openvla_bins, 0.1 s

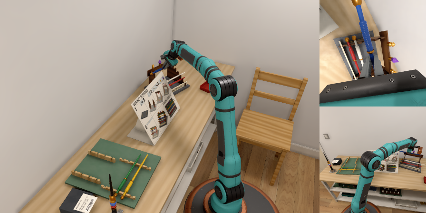R 36 -284 2080, -38 48 79, -61 -77 18, 9. Camera 2004, 2 -80 -60

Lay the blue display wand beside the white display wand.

137 131 144 128 128 128 1
